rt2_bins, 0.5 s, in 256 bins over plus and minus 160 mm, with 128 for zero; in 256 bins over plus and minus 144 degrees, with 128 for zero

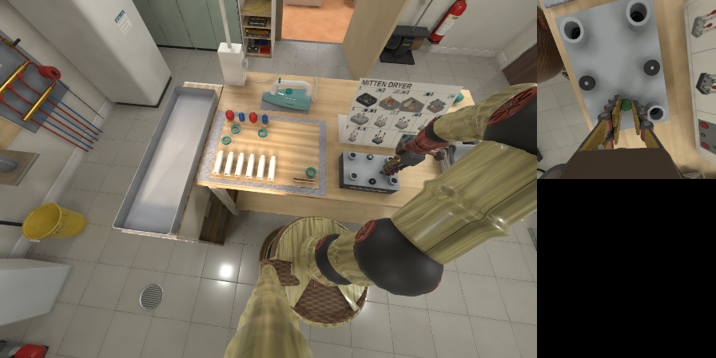R 410 -310 83, 0 0 -100, 97 -26 0, 20. Base. Camera 33 193 797, 38 2 -92, 6 -100 0

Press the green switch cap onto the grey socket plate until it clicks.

0 128 128 127 128 128 128 187 128 128 128
